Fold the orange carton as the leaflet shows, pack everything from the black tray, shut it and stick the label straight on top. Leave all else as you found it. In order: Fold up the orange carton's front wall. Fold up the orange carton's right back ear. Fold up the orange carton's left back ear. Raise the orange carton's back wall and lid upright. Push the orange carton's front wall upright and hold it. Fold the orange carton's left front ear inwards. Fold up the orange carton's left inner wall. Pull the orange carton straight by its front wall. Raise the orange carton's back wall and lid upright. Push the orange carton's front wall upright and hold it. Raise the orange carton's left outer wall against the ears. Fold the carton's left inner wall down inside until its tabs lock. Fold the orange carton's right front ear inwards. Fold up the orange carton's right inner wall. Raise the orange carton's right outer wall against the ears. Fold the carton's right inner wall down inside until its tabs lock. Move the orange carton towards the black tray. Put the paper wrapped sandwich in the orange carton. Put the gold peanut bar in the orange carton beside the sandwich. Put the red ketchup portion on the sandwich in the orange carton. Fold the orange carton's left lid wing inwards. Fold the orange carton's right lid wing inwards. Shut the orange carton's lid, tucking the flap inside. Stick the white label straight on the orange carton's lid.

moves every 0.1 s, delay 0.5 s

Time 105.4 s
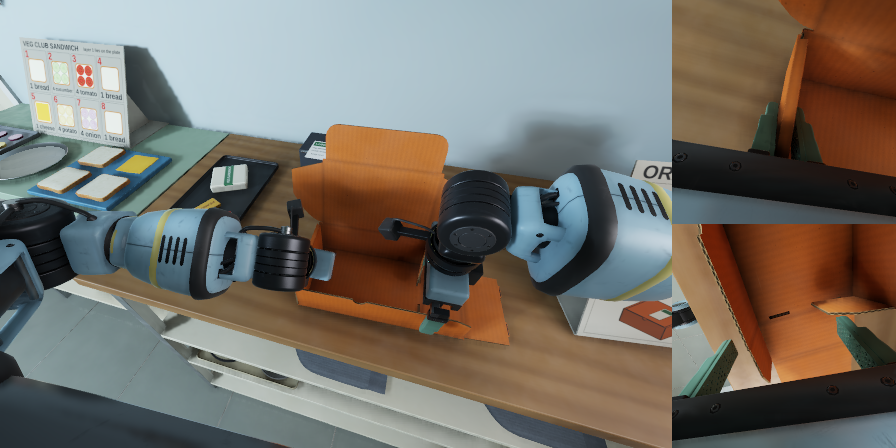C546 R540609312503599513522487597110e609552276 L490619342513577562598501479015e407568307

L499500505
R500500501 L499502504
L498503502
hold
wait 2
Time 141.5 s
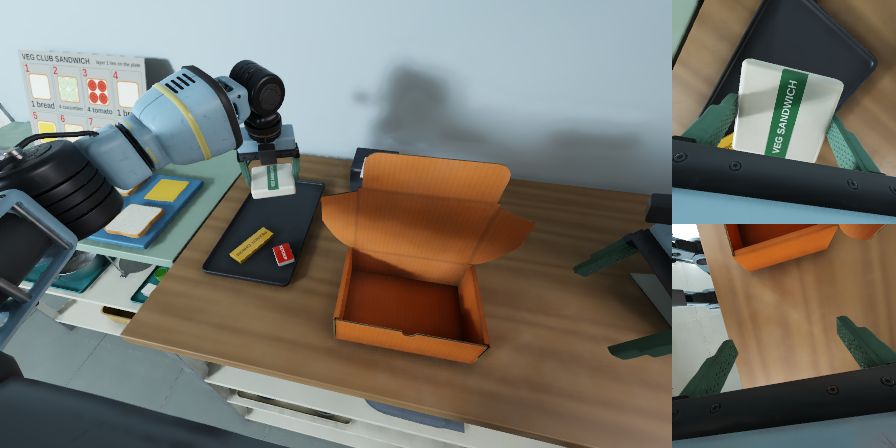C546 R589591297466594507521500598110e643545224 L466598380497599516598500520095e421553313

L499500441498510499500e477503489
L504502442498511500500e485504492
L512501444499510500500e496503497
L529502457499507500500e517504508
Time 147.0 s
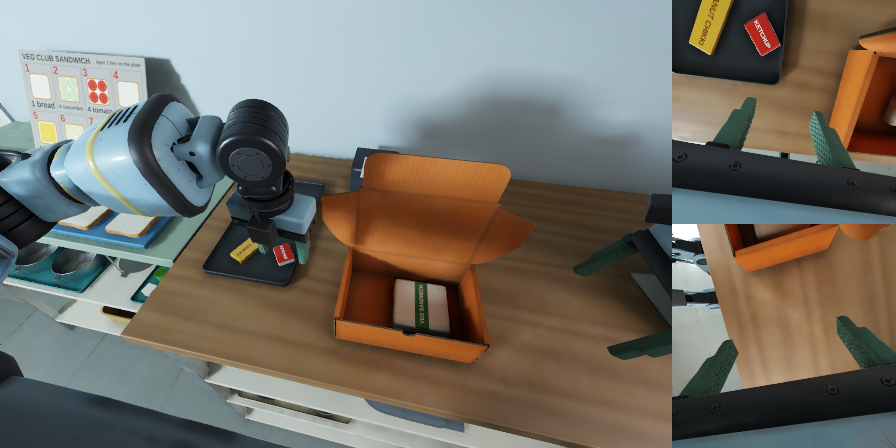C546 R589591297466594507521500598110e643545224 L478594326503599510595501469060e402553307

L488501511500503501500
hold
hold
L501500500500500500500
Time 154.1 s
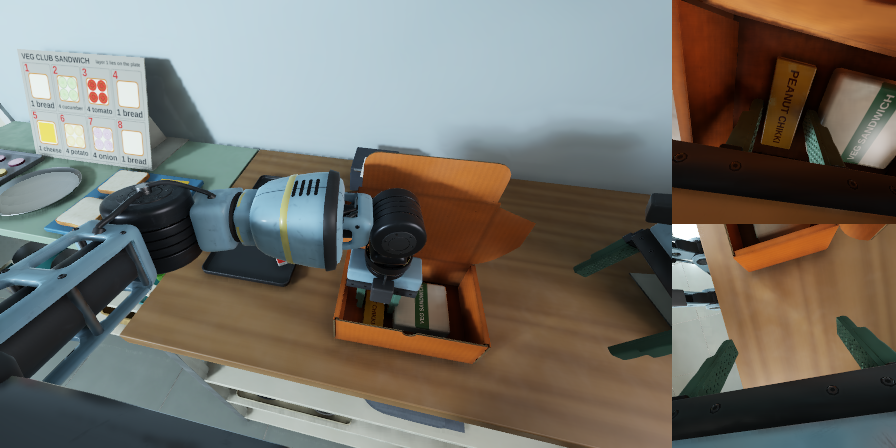C546 R589591297466594507521500598110e643545224 L521622316500600500599500483045e444567313

L466464503500500500512e468474503
L453479504e454483500
L445493504e447496496
L443500504e445502491
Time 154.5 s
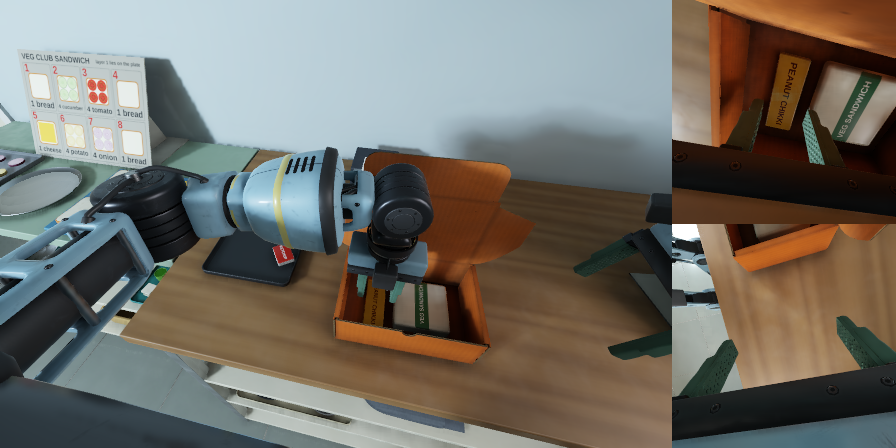C546 R589591297466594507521500598110e643545224 L521609316500600500599500483045e444561314

L444502505499498501500e446502487
L445502508499490500500e448501483
L448502513499480500500e453501481
L460501528500476501500
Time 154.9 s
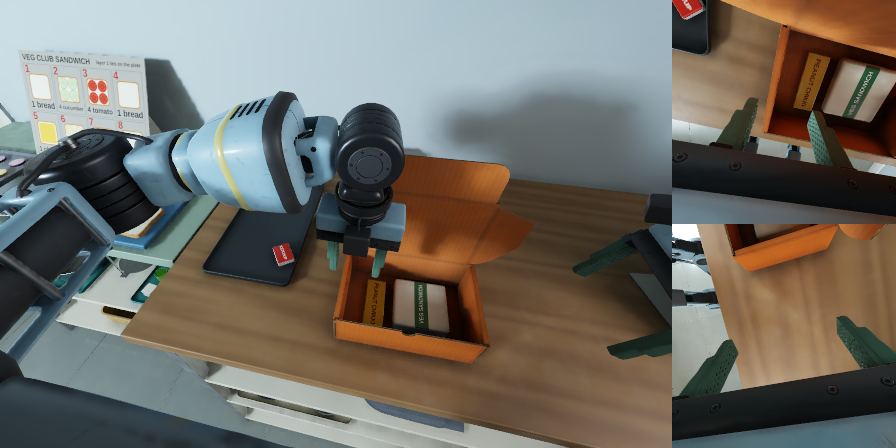C546 R589591297466594507521500598110e643545224 L507594317500600501598500483057e431551315

L475502541500476501500
L489504544500478501500
L498505541501481501500
L503505534501486500500
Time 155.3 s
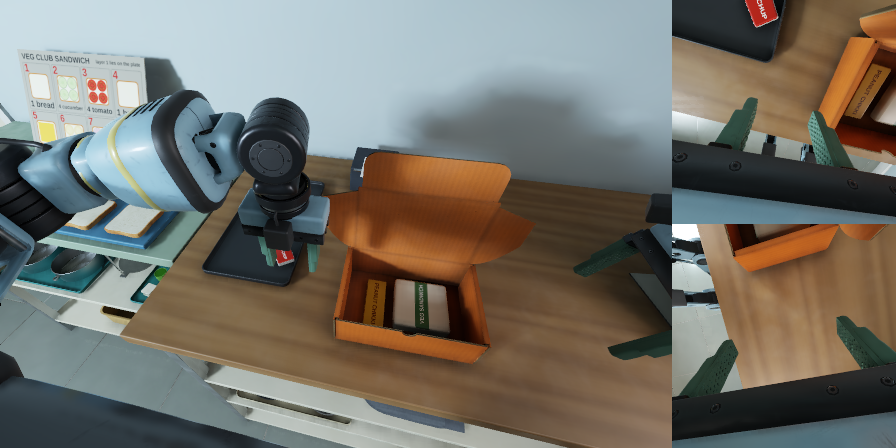C546 R589591297466594507521500598110e643545224 L482594320501600500599500489057e407552309

L504505526501491500500
L503503515
hold
hold
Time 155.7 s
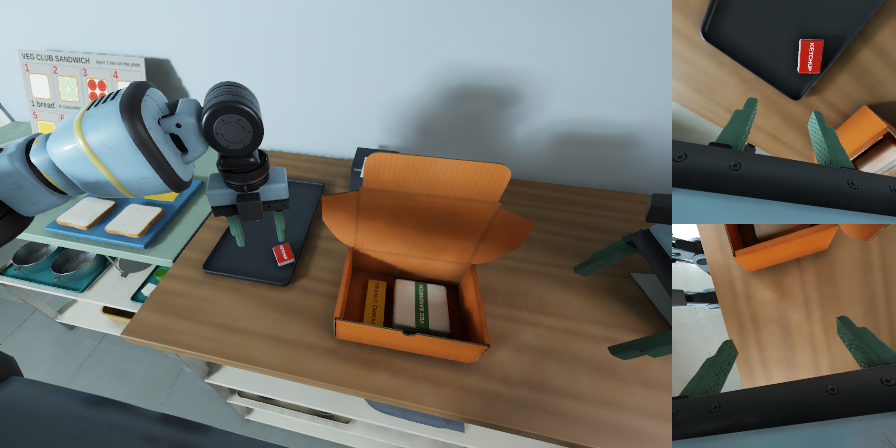C546 R589591297466594507521500598110e643545224 L469595337500600499596500528057e401552306

hold
L503514501500499500496
L505529502e504510501
L506537502500499500500e504513500
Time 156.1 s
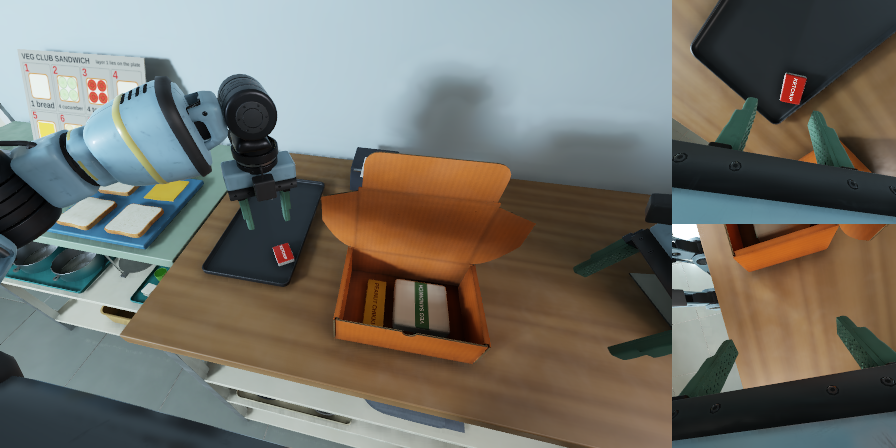C546 R589591297466594507521500598110e643545224 L470597347500600500592500539057e405553308

L505536502500498500500e505514500
L503533501
L501528500501500500496
L501520500
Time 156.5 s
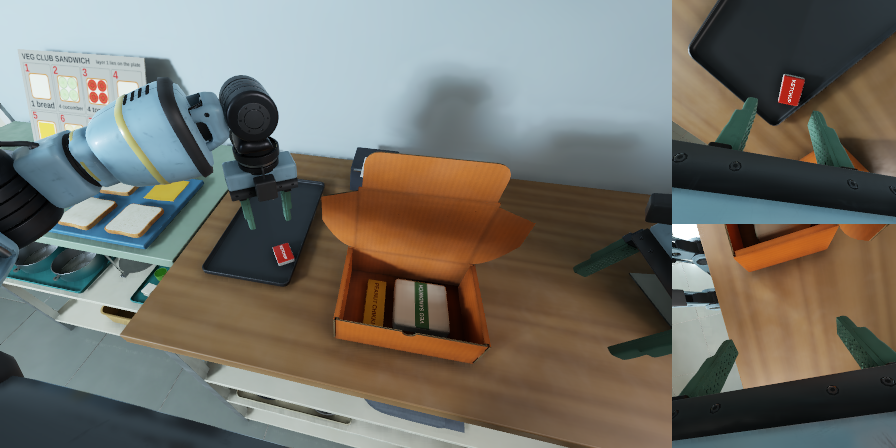C546 R589591297466594507521500598110e643545224 L471599347500600500592500540057e405554308

L501515500500500499497
L500508500
L500502500500500500500
hold
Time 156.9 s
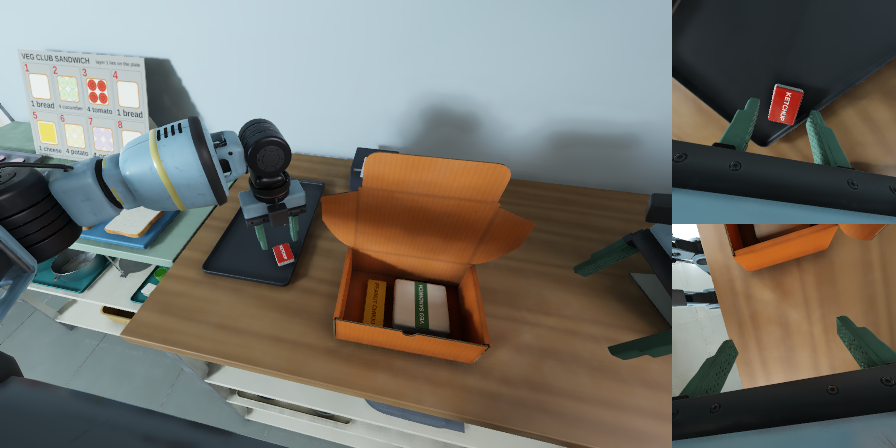C546 R589591297466594507521500598110e643545224 L473616348499600500591501542050e407561308

L500500500500500500496
hold
L500500500500500500496
hold
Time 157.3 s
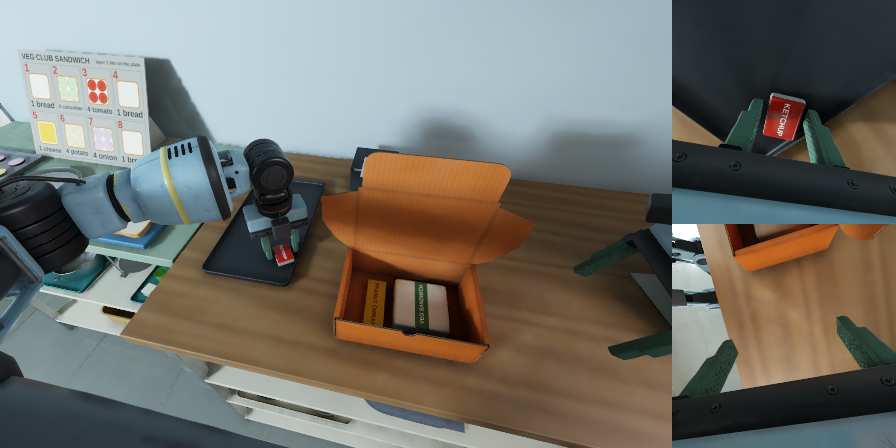C546 R589591297466594507521500598110e643545224 L473621348500600500591500541047e408563308

L500500500500500500496
hold
L500500500500500500496
hold
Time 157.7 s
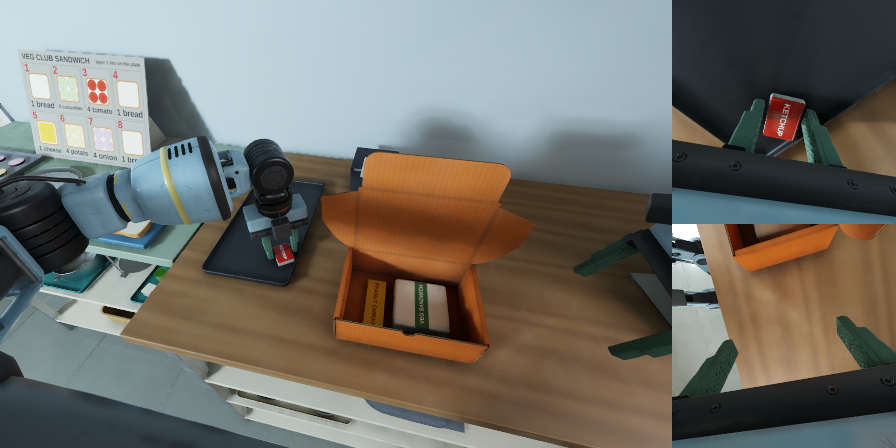C546 R589591297466594507521500598110e643545224 L473621348500600500591500541039e408563308

hold
hold
L500486500
L500472500
L500460500500503500500
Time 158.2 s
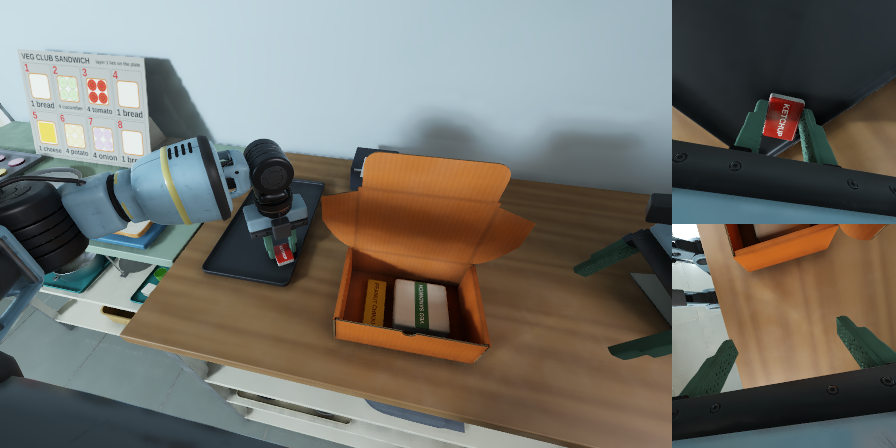C546 R589591297466594507521500598110e643545224 L473621348500600500591500541035e408563308

L499455496500508500500
L494456485499513500500e489478498
L490463472499518500500e482481494
L492477458499520500500e479490491
L498491450499521500500e484497492
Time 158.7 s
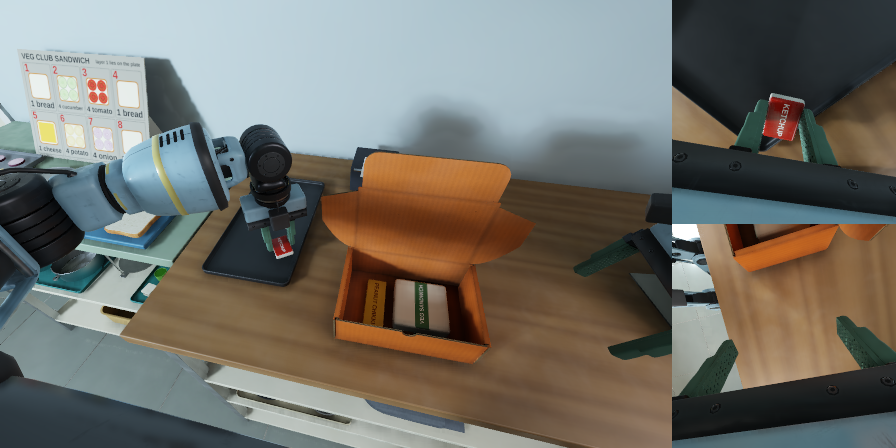C546 R589591297466594507521500598110e643545224 L473613348500600500591500541035e407561308

L514498453499521500500
L531501462499520500500
L546503476499515501500
L554504488499510501500
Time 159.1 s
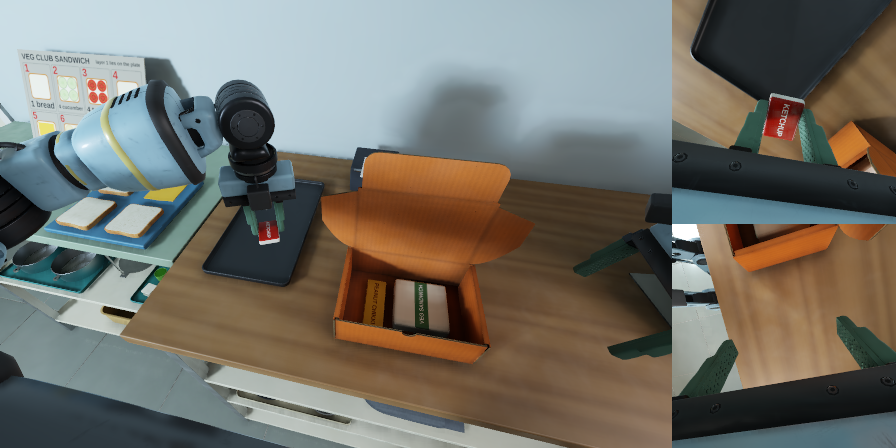C546 R589591297466594507521500598110e643545224 L470595339500600501598500519035e402552307

L556503494500505500500e553500516
L555503496e552498512
L556503496e553499508
L556502496e554499503
